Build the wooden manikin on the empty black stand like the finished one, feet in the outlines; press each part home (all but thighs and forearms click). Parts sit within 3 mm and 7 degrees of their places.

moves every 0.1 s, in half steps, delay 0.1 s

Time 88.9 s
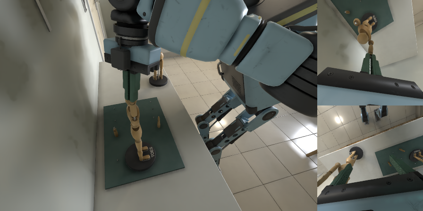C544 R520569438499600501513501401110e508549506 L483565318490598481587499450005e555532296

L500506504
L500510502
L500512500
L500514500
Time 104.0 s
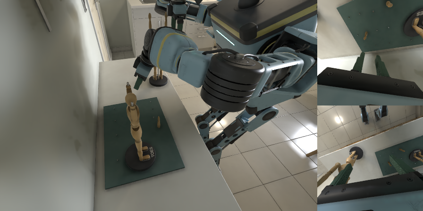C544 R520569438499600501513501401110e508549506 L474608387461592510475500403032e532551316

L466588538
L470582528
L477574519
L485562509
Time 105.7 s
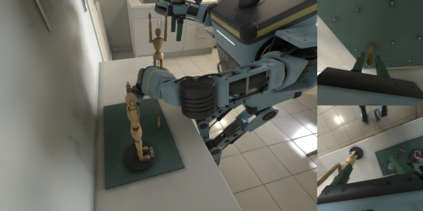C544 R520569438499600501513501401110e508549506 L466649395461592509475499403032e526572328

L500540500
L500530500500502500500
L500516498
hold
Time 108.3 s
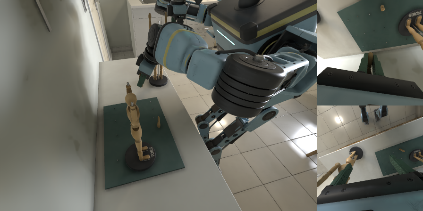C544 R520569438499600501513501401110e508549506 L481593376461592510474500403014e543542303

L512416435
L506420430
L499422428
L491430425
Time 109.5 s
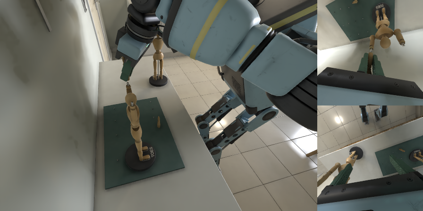C544 R520569438499600501513501401110e508549506 L476563340461592511474500403014e558536293

hold
L500504502
L500508502
L500510500
L500510500
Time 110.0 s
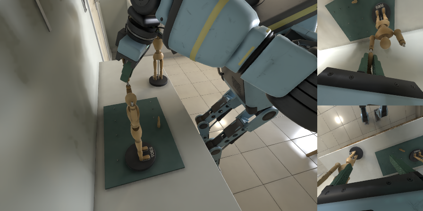C544 R520569438499600501513501401110e508549506 L476565340461592510474500403014e558537292

L500514500
L500516500
L500516500
L500514500
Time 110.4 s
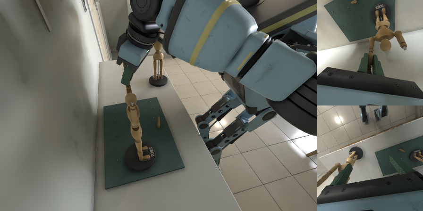C544 R520569438499600501513501401110e508549506 L476567340461592510474500403014e558538292

hold
hold
hold
L500502500
L500500500500500500512
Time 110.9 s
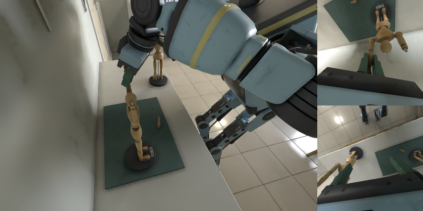C544 R520569438499600501513501401110e508549506 L476568340461591511474500403014e558539291

hold
hold
hold
hold
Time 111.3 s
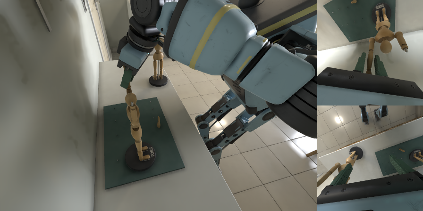C544 R520569438499600501513501401110e508549506 L476568340461591511474500403026e558539291

hold
hold
L500478500
L500452500
L500428500
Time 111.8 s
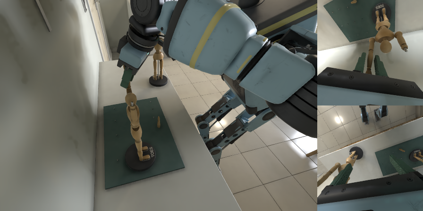C544 R520569438499600501513501401110e508549506 L476565340461591510474500403026e558537292

L502420500
L508424504e499462518
L517442509500500500506e505466512
L539472524
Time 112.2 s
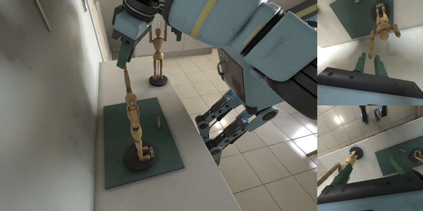C544 R520569438499600501513501401110e508549506 L477549341461591511474500403026e557529296

L558502540
L563532552
L558558558500498500500
L546578559500496498500
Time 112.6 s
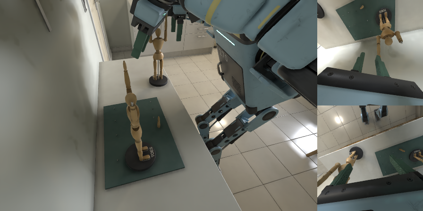C544 R520569438499600501513501401110e508549506 L488551350460591510474500403032e561531293

L535588552500492498500e494516496
L525596546500488500500e490518497
L520598539500486500500e482518505
L516602533502484498500
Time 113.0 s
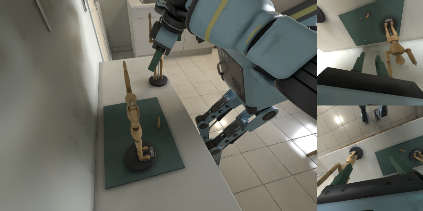C544 R520569438499600501513501401110e508549506 L495568360460591508480499402032e559533293

L510604529502484500500
L506606524500484500500
L505606520500484500500e467532516
L505606516500484500500
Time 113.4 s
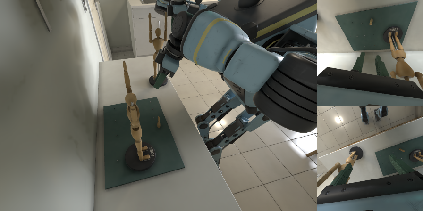C544 R520569438499600501513501401110e508549506 L498593367459591502494500400032e551541296

L505608514500486500500
L501606510500488498500
L501604508502492500500
L502594506502496500500e483546509
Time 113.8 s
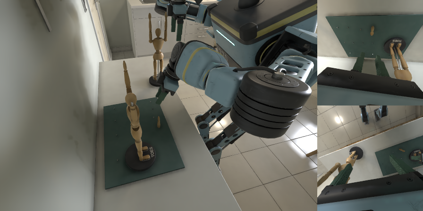C544 R520569438499600501513501401110e508549506 L498616369460592498503499400032e545553299

L502582502
L500566502
L500554500
L500530500
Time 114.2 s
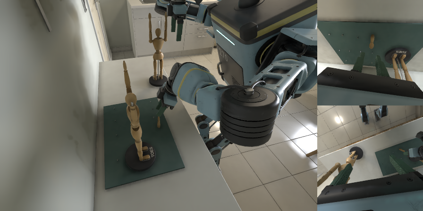C544 R520569438499600501513501401110e508549506 L499633370460592498504500400032e543561301

L500510500
hold
hold
L500518500498500500500
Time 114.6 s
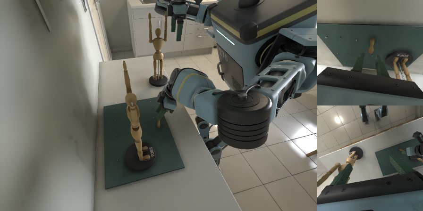C544 R520569438499600501513501401110e508549506 L499636370460592498504500400032e542561301

L498540500
L500554500
L500558500
L500556498
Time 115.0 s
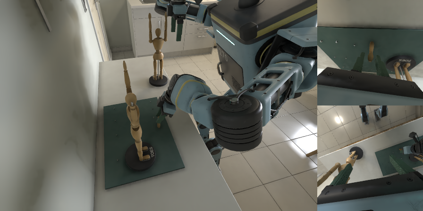C544 R520569438499600501513501401110e508549506 L499646370460592497504499400032e541568302

L500548500
L500538500
L500530500e496512508
L500516500
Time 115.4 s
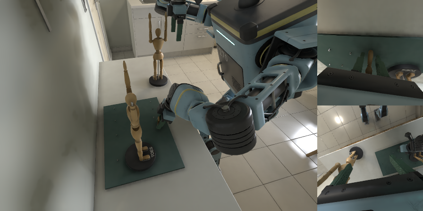C544 R520569438499600501513501401110e508549506 L499654370460592497504499400032e541572303

hold
hold
L500500500500500500468
hold
hold
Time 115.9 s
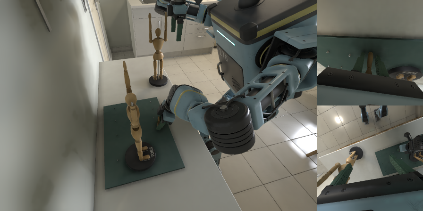C544 R520569438499600501513501401110e508549506 L499655370460591497504499400023e540573304

hold
hold
hold
L500478498
L500454498
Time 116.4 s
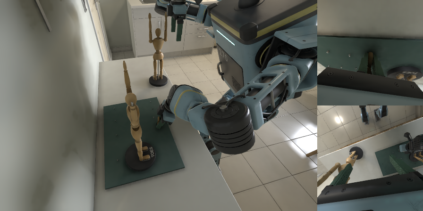C544 R520569438499600501513501401110e508549506 L499654370460591497504499400014e541572304

L500432498
L500420498
L496406494
L497398490500502500500
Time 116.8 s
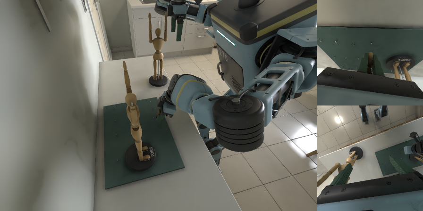C544 R520569438499600501513501401110e508549506 L498637369459591497504499400014e543562301

L497396486e523436479
L495398480500504500500e527440482
L492398475e534444476
L492400471500502500500e536454476
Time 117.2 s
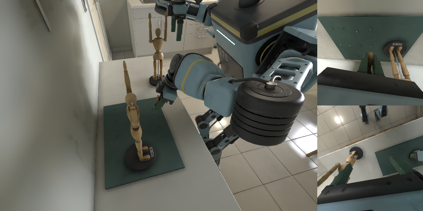C544 R520569438499600501513501401110e508548506 L498617366459591499502499400014e547552297

Re500498498 L488400465500502500500e537456478
L487404459e537462482
L485406455e539468478
L485408451e537472482
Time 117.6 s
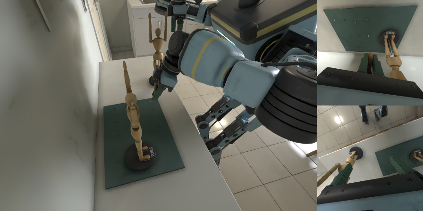C544 R520569438499600501513501401110e508549506 L495593357459591500501500400014e557541291

L483412445
L480418439
L478422432
L476428428
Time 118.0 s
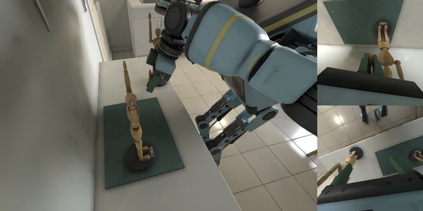C544 R520569438499600501513501401110e508549506 L491577346460591500501500400014e563538289

L473436424
L473444422
L473458426e514494495
L474472432e510496497
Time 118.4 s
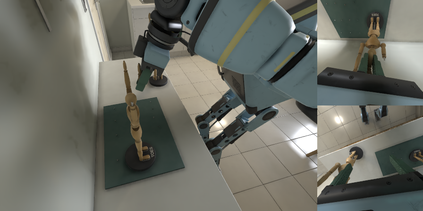C544 R520569438499600501513501401110e508549506 L486564329460592500501500400014e567537286

L479494447e506502496
L484508461
L491510479
hold
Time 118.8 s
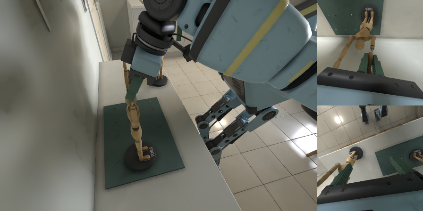C544 R520569438499600501513501401110e508549506 L482563319460592500501500400014e569537286

hold
L500500500
hold
L500504500
L500508500
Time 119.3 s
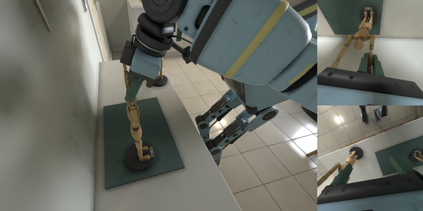C544 R520569438499600501513501401110e508549506 L482563318460591500501500400014e569538285

L498510500
L498512500
L500514500
L502516500
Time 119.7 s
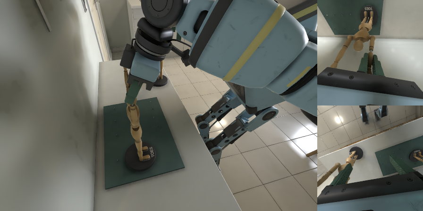C544 R520569438499600501513501401110e508549506 L481566318460592499501500400014e569539285

L500516500
L500514500
L500508500
hold
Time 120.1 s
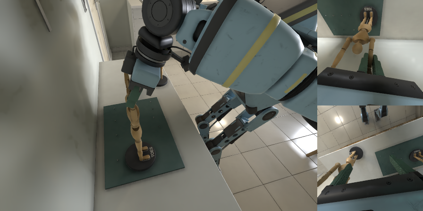C544 R520569438499600501513501401110e508549506 L482568318459591499501500400014e570540284

hold
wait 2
L500502502
L500500502500500500512
hold
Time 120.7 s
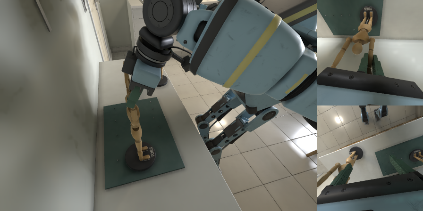C544 R520569438499600501513501401110e508549506 L482568318459591499501500400014e569540285

hold
hold
hold
hold
